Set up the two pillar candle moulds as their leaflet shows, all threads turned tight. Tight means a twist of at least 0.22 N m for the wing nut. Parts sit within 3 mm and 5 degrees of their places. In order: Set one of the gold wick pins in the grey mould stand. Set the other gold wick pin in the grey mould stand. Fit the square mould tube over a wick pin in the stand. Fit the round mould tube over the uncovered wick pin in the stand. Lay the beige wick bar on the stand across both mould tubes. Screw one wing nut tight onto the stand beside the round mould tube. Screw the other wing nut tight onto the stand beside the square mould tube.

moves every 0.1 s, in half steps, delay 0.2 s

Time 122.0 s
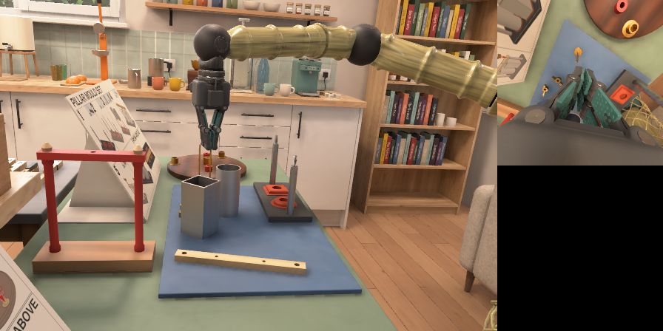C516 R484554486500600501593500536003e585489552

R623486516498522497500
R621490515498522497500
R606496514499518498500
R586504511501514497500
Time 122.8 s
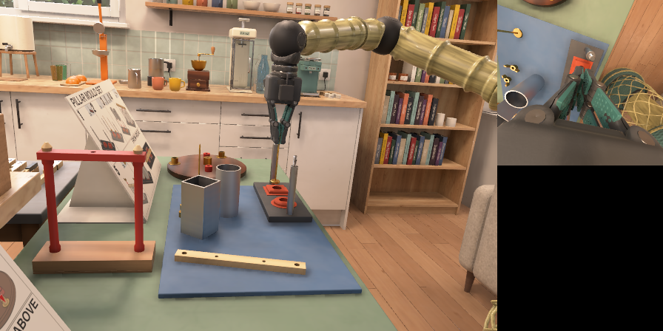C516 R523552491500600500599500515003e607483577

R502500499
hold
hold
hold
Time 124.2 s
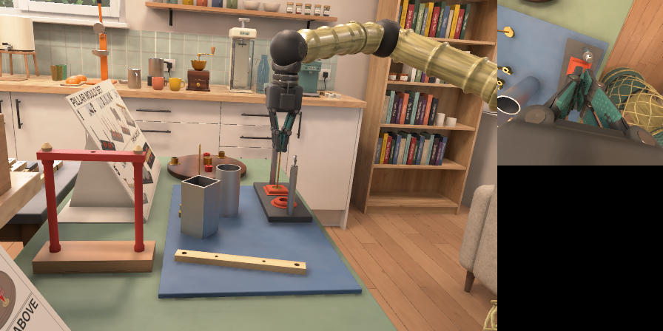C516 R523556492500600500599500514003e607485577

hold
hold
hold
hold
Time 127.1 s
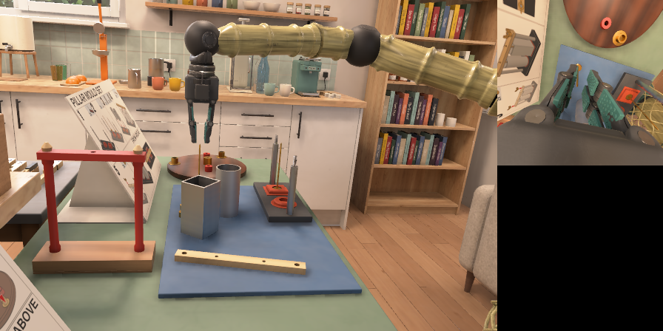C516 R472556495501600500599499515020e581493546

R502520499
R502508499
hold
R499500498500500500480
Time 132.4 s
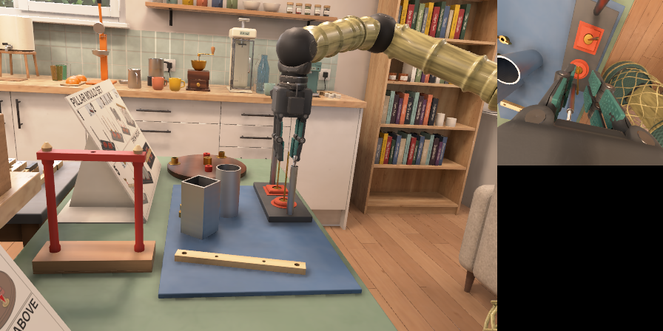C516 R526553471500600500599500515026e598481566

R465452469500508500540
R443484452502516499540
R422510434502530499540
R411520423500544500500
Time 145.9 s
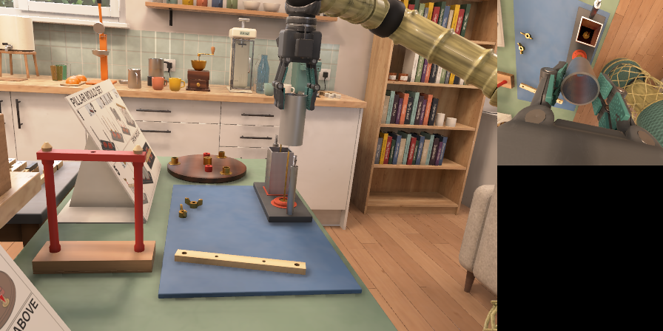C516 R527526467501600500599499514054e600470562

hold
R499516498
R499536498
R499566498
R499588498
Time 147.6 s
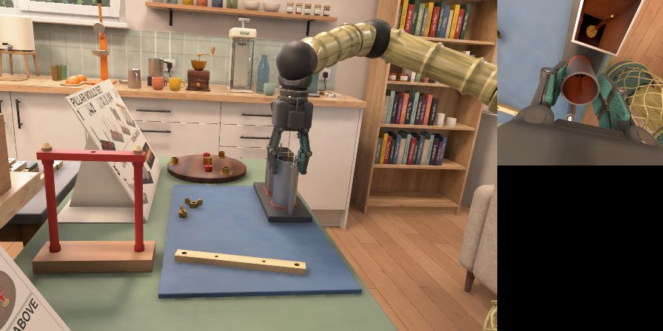C516 R526562467501600500599499514054e594486564

hold
hold
hold
hold
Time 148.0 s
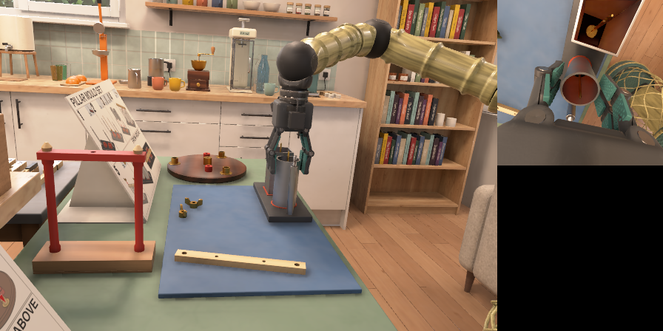C516 R526563467501600500599499514078e594486564

hold
R501482497
R500460496
R496430489500498500500
R491412475500494500500
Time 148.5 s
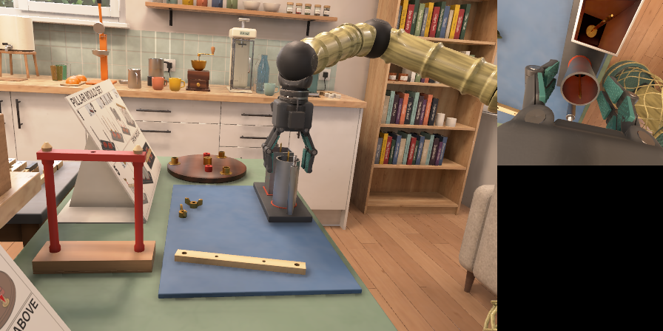C516 R526560467501600500599499514078e595484564

R479428443500478500500
R466458411500460500472
R457498391502446499500
R456524385500436500500
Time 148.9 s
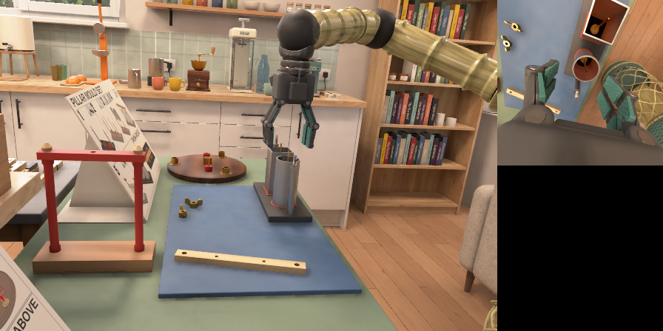C516 R523544458500600500597500526078e591478554

R459544385498428501500
R458554388499426503500
R458560388499424503500
R459562390499426503500
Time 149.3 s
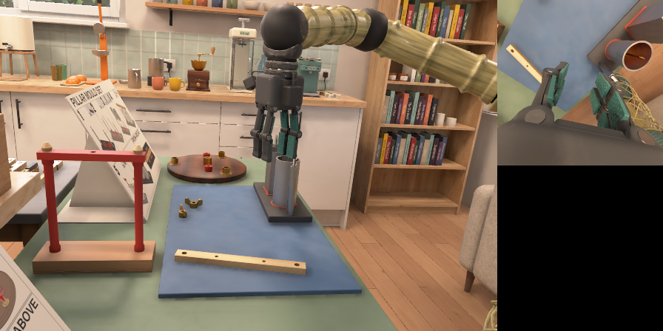C516 R514550434501600500573499568050e577485532

R462570395498430501500
R465576405498438501500
R472578426499452503500
R481572449499466503500
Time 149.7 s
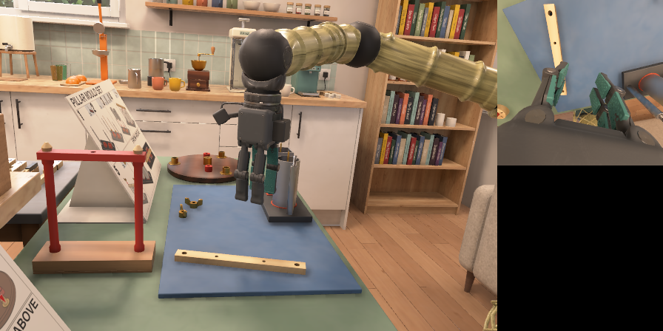C516 R505564412501600500529499596050e568497511

R490556474499482503500
R496538493
R500518500
R501506502
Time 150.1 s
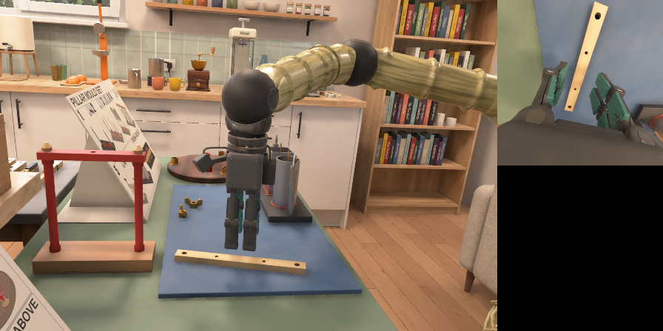C516 R502577402501600501508499600050e565505503

hold
hold
hold
R500516500500500500488
R500532500
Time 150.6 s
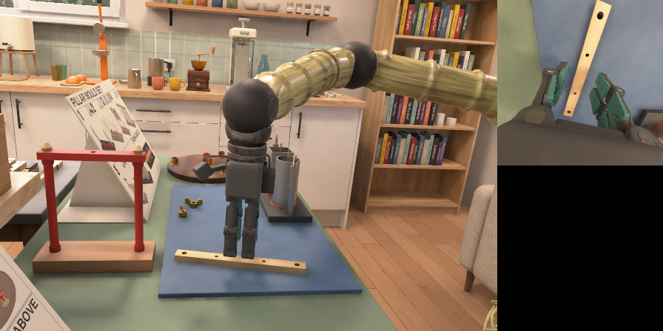C516 R502579402500600500508500600050e565505503

R500538500
R500530500
R503516501
hold
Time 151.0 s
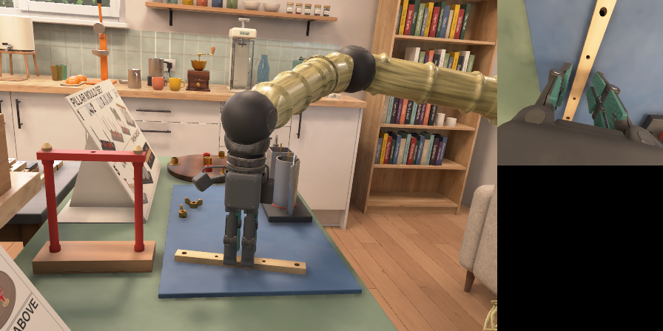C516 R502585402500600500508500600038e565509503

hold
R500500500500500500462
hold
hold
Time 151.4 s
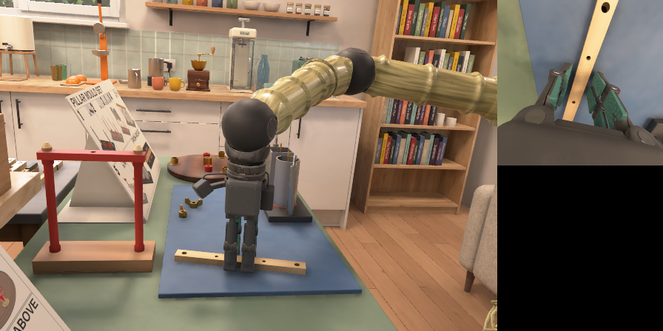C516 R502586403500600500508500600038e565509503

hold
hold
hold
R500482500
R503460505500502500500
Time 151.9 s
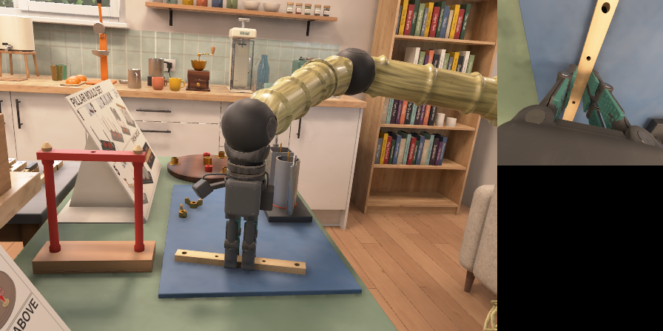C516 R502586403500600500508500600021e565509503

R510434531500510500500e510468538
R518418561500522500500
R524414588497538499500
R531420600499552498500
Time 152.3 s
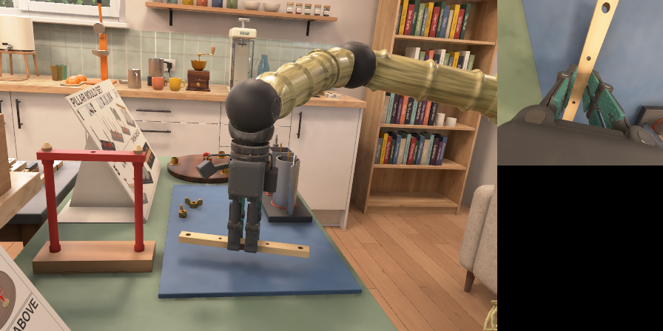C516 R504574409500600500516500599021e567502511

R534428607501560497500
R535432611501564497500
R534436614501568497500
R534438614501570497500
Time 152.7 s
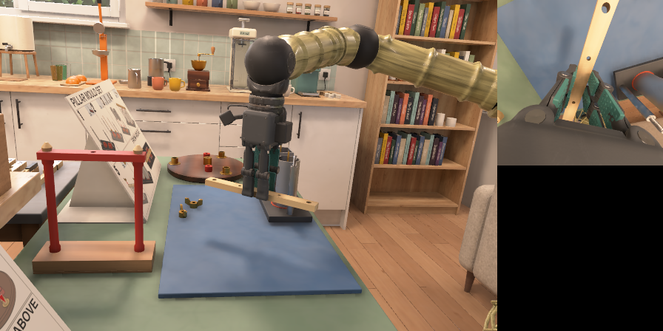C516 R511558431500600499555501584021e575491533

R534440614501568497500
R535442616502566499500
R536448617502562499500
R534458614501556497500e567484586
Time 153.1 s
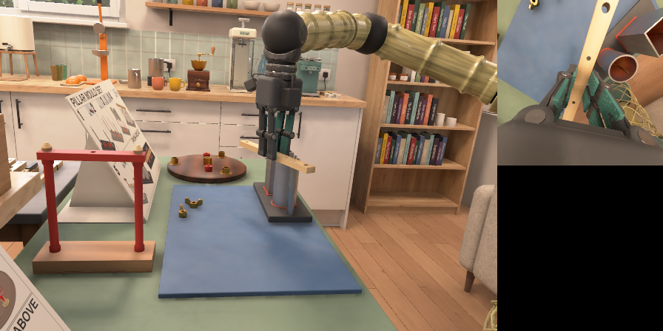C516 R518546455500600500588501547021e589481553

R529484596501542497500e557496573
R523512574502530499500e543506556
R514526541502516499500e522510531
R503526514
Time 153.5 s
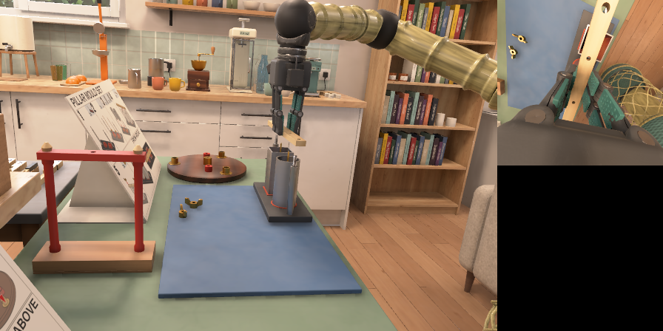C516 R525542476500600500599500516021e601479569

R500518500
hold
hold
R500498500
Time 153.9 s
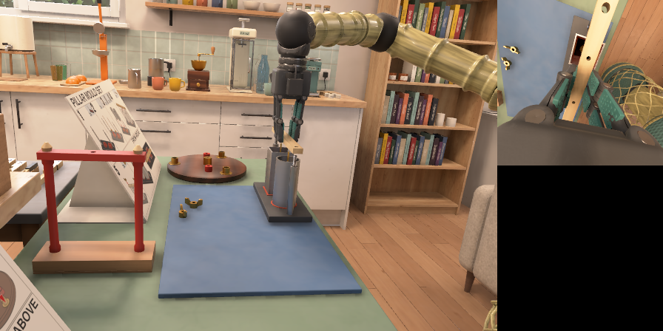C516 R525546477500600500599499514021e602481570

hold
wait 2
R499502498
R499508498
R499514498
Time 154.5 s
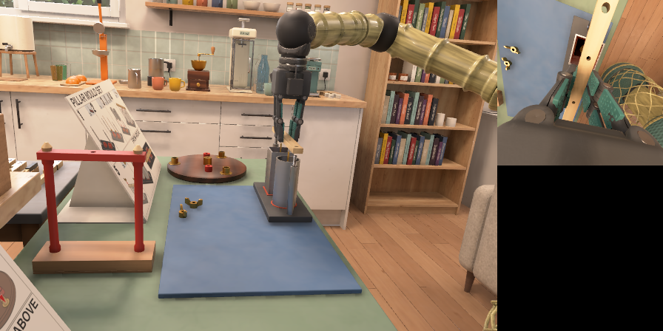C516 R525546478500600500599500514021e602481570

R500516500
R500520500
R502522499
R502524499
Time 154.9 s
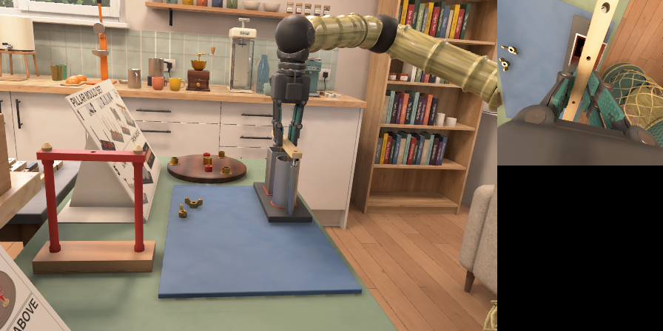C516 R525550477500600500599500514021e601482570

R500522500
R500514500
hold
hold
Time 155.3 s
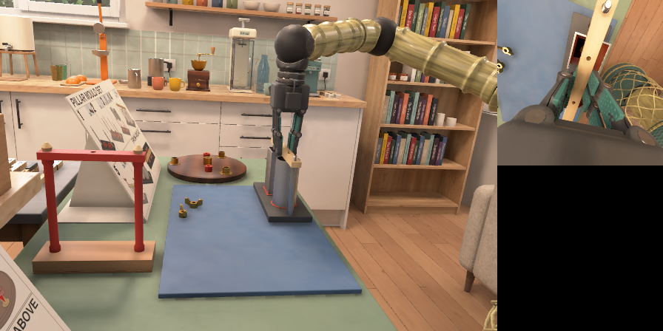C516 R525554477500600500599500514021e600484570

R499504498500500500519
hold
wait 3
R500500500
hold
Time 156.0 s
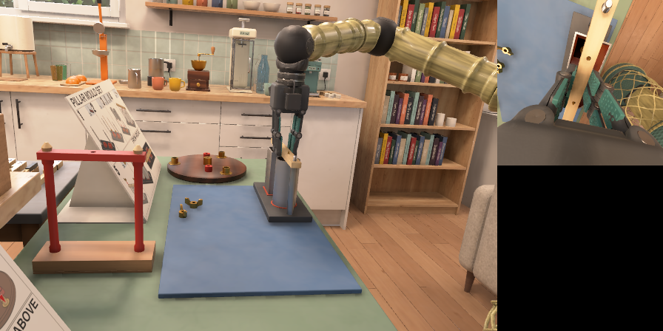C516 R525554477500600500599500514039e600484570

hold
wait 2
R500482500
R495466496
R473456485
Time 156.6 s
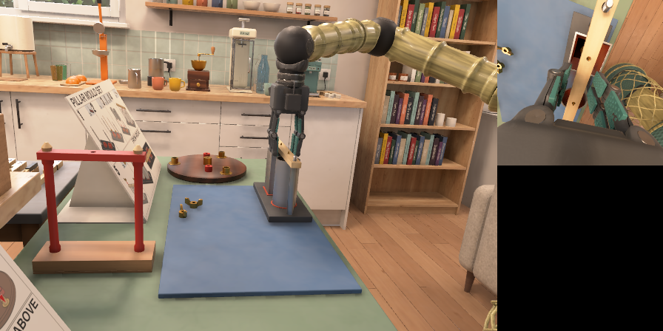C516 R525554477500600500599500514041e601484570

R447464470500496500496
R417490457500492500500
R398516449500488500500
R391536444500486500500
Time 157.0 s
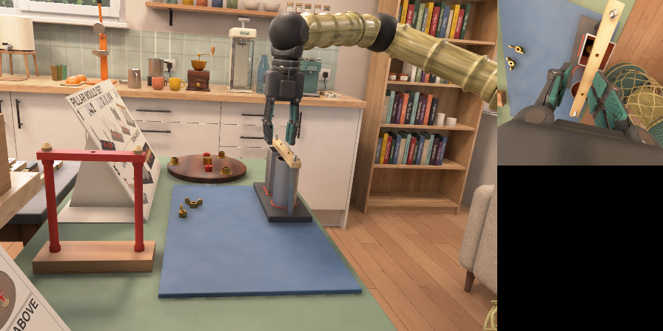C516 R517546473500600500599500516037e594481562

R393546443501486502500
R394552445499484503500
R396556448499484503500
R401564450500486504500
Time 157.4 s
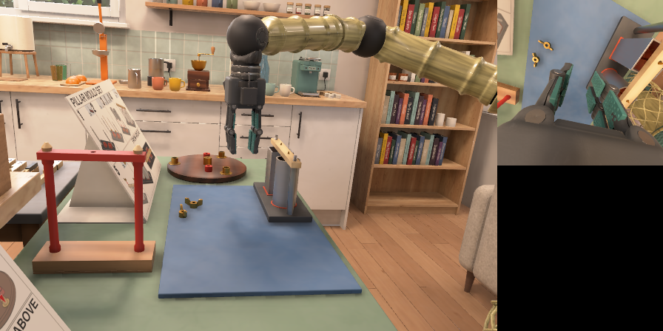C516 R494554462502600500597498526037e580489541

R409570452500488504500
R429572464500490504500
R452570476500492504500
R478554489
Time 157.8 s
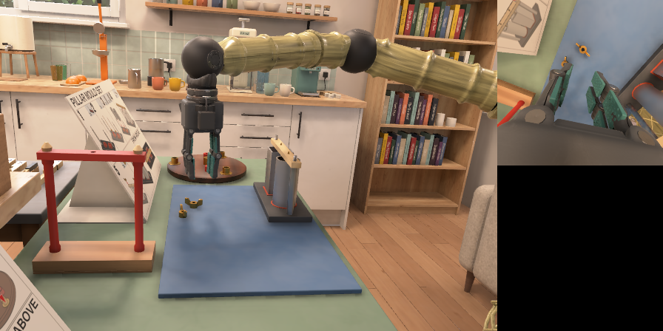C516 R474567452502600499593499535037e569501521

R494536497
R500518500501500502500
hold
hold
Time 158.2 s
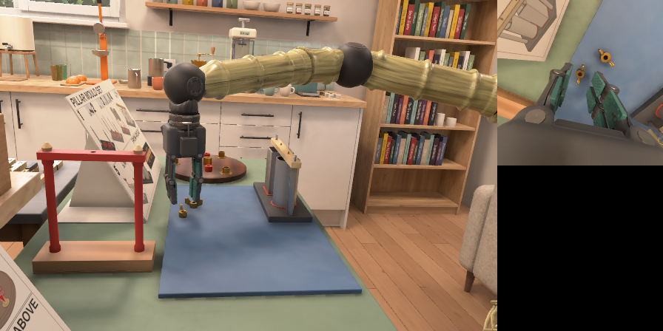C516 R469578450500600500593500538037e568506518

hold
hold
R500516500500500500492
R500534500
R500540500
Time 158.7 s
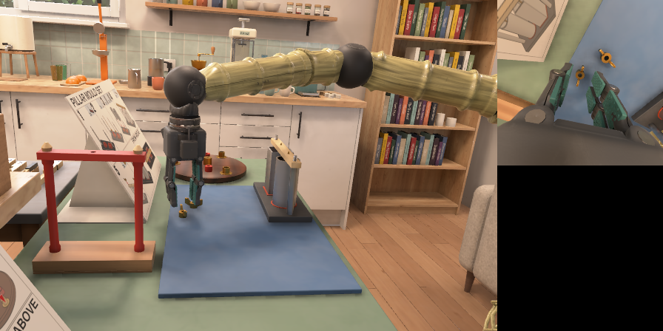C516 R469578450500600500592500538037e568507518

R497532499
R500516500
hold
hold
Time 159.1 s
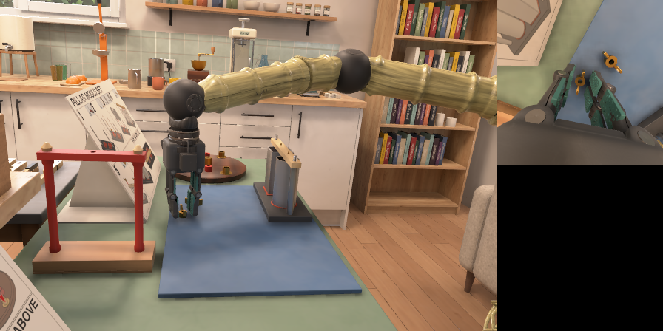C516 R469586450500600500592500538029e567510517

R500500500500500500472
hold
hold
hold
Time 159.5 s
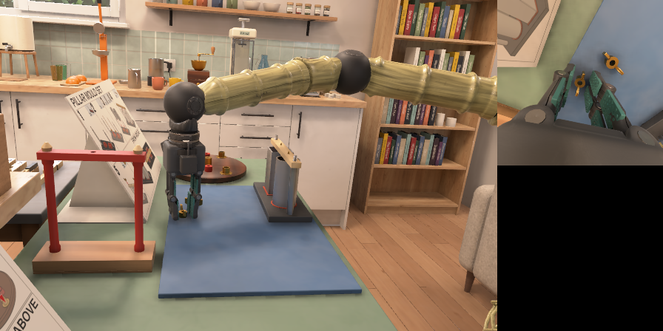C516 R469586450500600500593500538022e567510517

hold
hold
R503484498
R509466500500498500500
R532442500500492500500
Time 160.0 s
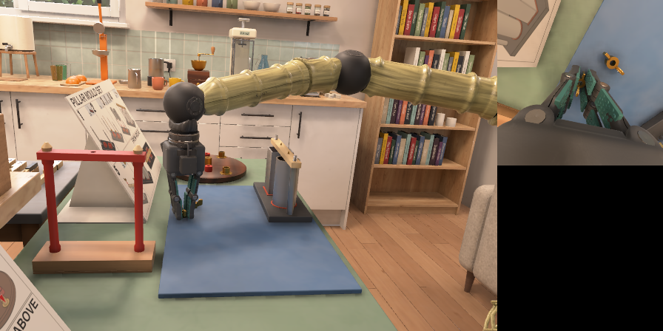C516 R469586450500600500593500538013e567510518

R558428502500484500500
R580420503500476500500
R592422506499468498500
R597426505501462497500
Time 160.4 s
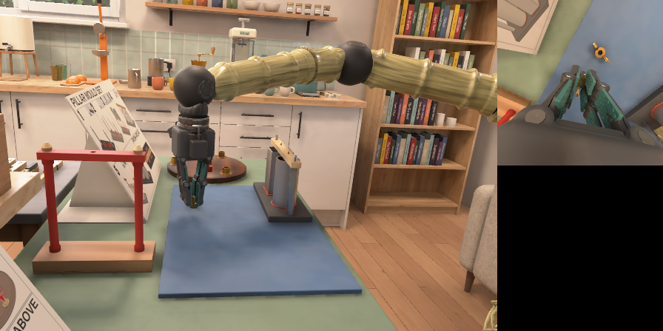C516 R478573450499600500589501546013e572500528

R599428504501460497500
R602430502500460496500e537466562
R603434504500460496500
R604438506501462497500
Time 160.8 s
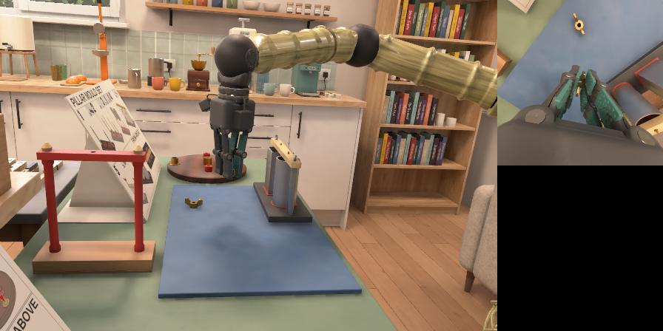C516 R498558451499600500573501568013e580490543

R602442502499466498500
R593458503501472497500
R575476504501480497500
R544500501
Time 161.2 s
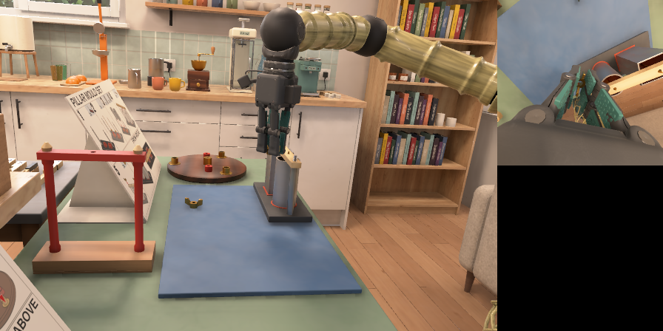C516 R520545452498600500553501585013e588483554

R518514499
R503516498
R501506497499498498500
R502498499
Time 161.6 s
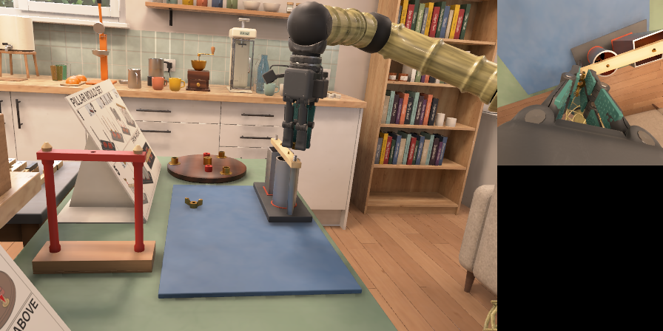C516 R528545453500600500548500588013e590483556

R500498500500500500500
R500500500
hold
hold
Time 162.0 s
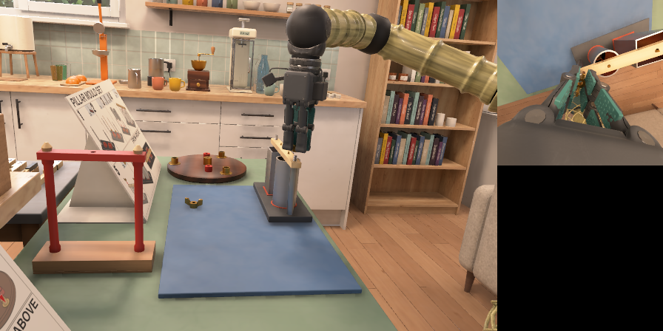C516 R528546453500600500547500588013e590483556

hold
R500504500
R500508500
R502512499
R502514499
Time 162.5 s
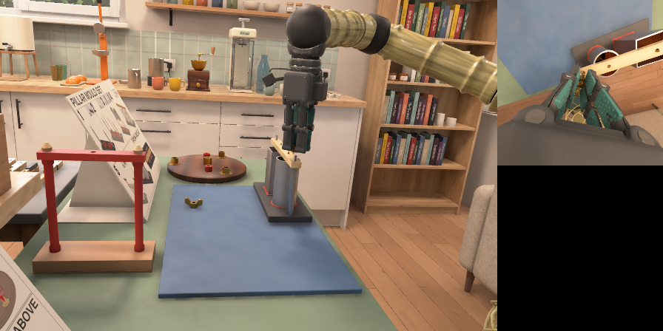C516 R528546453500600500547500588013e590484556

R500514500
R500512500
R499508498
hold
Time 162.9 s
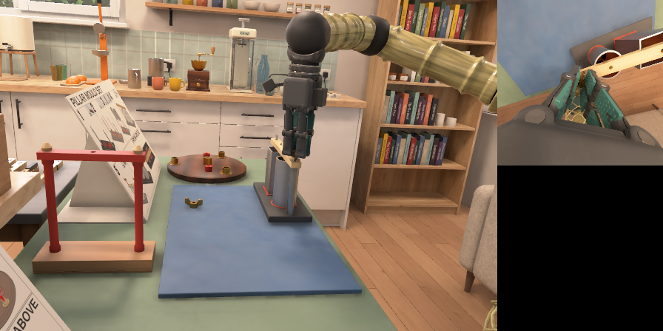C516 R528549453500600500547500588013e590485557

hold
R500502500500544500500
R500502500500588500500e504482495
R500502500500604500500
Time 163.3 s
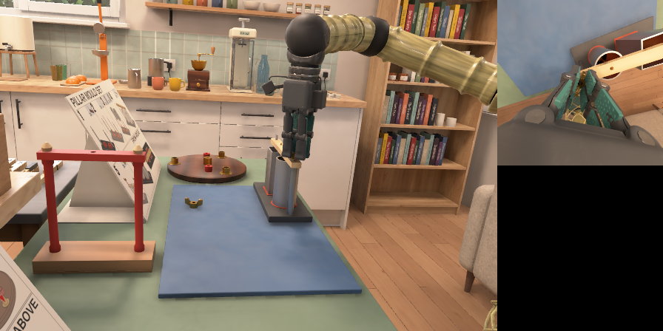C516 R528549453500600500557500582013e590484556

R500502500500606500500
R500502500500606500500
R499502498500606500500e507474492
R499502498500606500500
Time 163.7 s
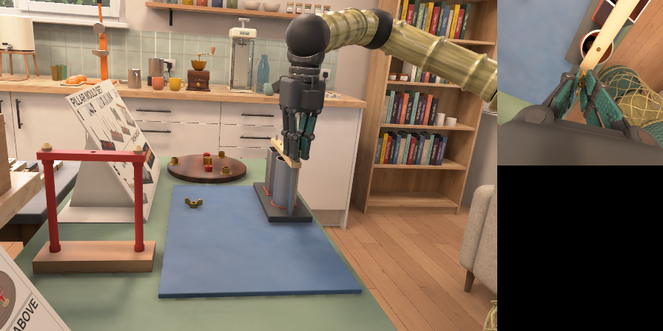C516 R528550453500600500598500518013e591478555

R499502498500606500535
R500502500500580500500
R500502500500538500500
R500498500
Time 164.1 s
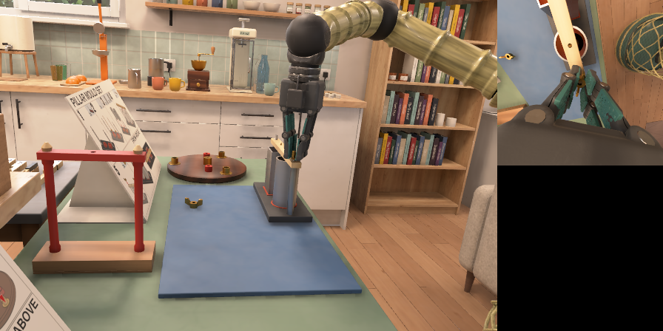C516 R529550453500600500586500449027e593472553

hold
hold
hold
R500498500
R506488503
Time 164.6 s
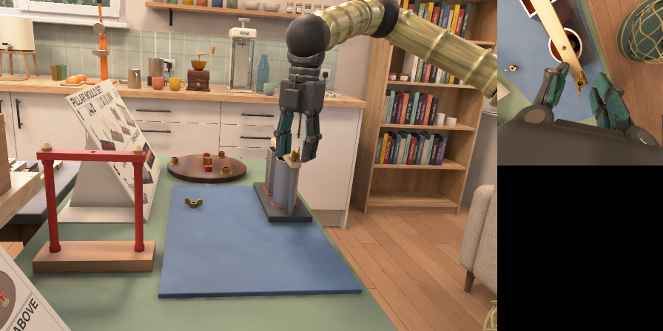C516 R528550453500600500584500445048e593471553

R513478511500498500500
R527482524500490500500
R542494534500482500500
R548500528500480500500
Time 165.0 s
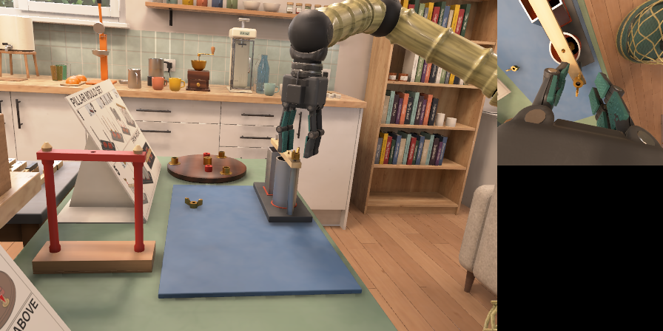C516 R531547455500600500585500448048e596470556

R545500516502480499500
R537500493502478499500
R529500470500478500500
R514500451500478500500
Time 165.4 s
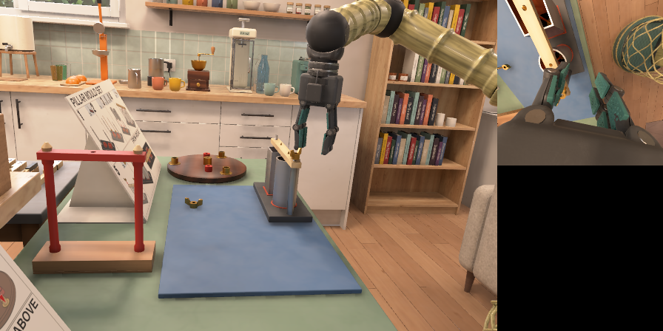C516 R541547459499600500592500462048e600470562

R500500438501478497500e465506458
R486500434501478497500
R475500438500478500500
R468500456498478501500
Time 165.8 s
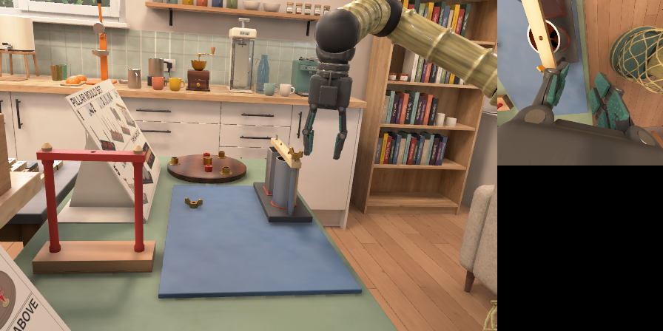C516 R541547447500600501597500477048e594471554

R464500477498478501500
R462500505500478500500
R465502528500478500500
R472500552498480501500
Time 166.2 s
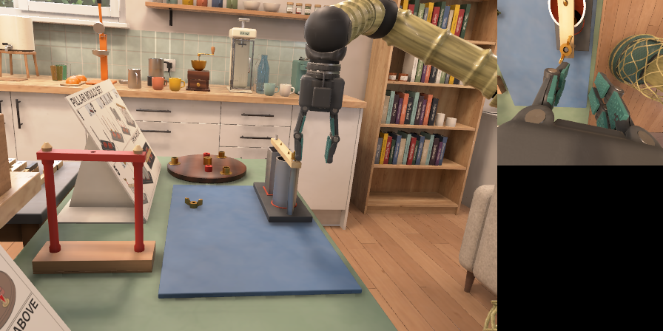C516 R534547442500600500600500493047e589473548

R479500569498480501500
R491500578501478502500
R504500578501478502500
R518500561500478500500
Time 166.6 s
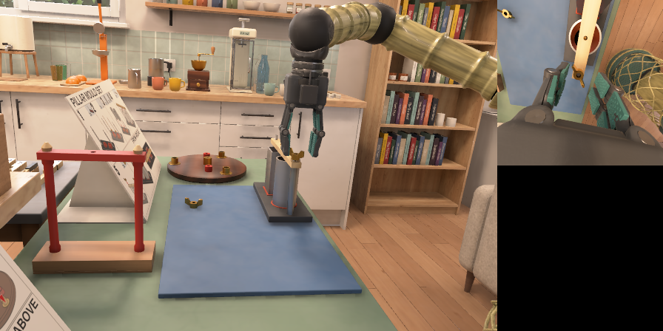C516 R529547455500600500600500509048e593477557

R528500542502480499500
R535500517502480499500
R540498494500478500500
R540498469500478500500e495504496
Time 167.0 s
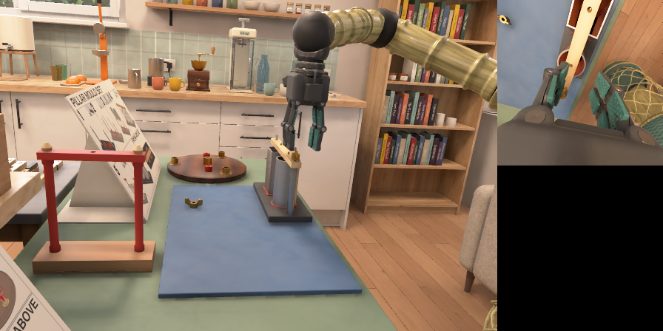C516 R535547465500600500597500525049e599478566

R536500450502478499500
R527502437502478499500
R516500434500478500500
R501500444499480498500
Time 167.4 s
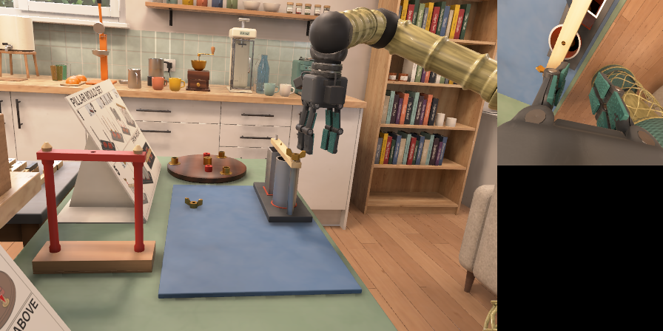C516 R542547456500600500592500540048e597478562

R485500460499480498500
R466500480500478500500
R454500500498478501500
R447500525498478501500
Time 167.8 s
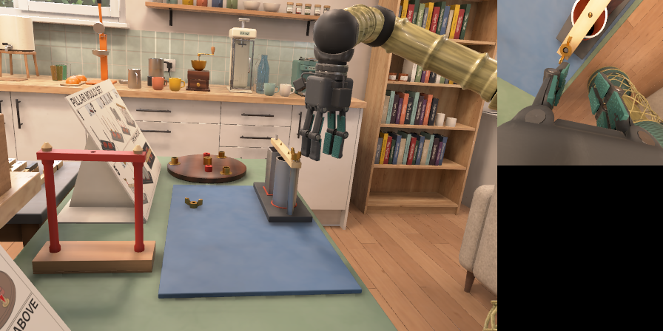C516 R539547447500600501584499554047e591478555

R443500546500478500500
R448500559500478500500
R459502562500480500500
R478502558501480502500
